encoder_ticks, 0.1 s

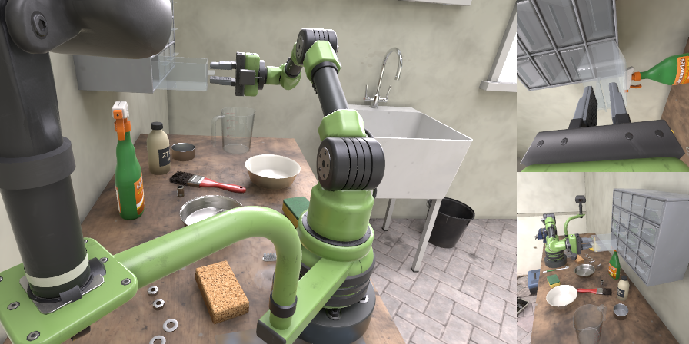R joints 42 53 69 58 106 -66, 428 -144 324, 71 71 0, 0 0 -100, 22. Camera -161 422 466, 55 -71 -44, -77 -63 7
2524,2654,2831,2709,3252,1301,22

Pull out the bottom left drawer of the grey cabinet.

2524,2654,2832,2709,3251,1301,26
